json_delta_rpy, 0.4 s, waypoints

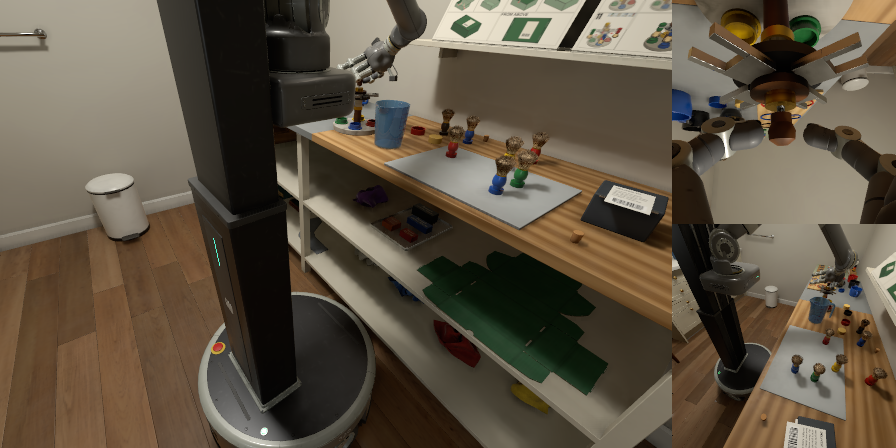R 595 375 1034, -10 71 -69, -99 -5 9, 35, tips 0 -30 157, 30 124 158, 0 28 160, -30 122 159. Base. Camera -310 -583 1226, 54 64 -55, 77 -63 3

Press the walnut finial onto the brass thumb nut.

{"arm": {"position": {"x": 0.1, "y": -0.4, "z": 2.3}, "rotation": {"roll": -4.4, "pitch": -3.5, "yaw": 3.6}, "thumb": {"thumb_x": 0.0, "thumb_y": 0.1, "thumb_z": 0.1}, "index": {"index_x": 0.0, "index_y": 0.4, "index_z": -0.3}, "middle": {"middle_x": 0.0, "middle_y": 0.1, "middle_z": -0.1}, "ring": {"ring_x": 0.0, "ring_y": 2.9, "ring_z": -2.0}}, "base": {"forward": 0.2, "left": 0.0, "turn_left": 0.0}}
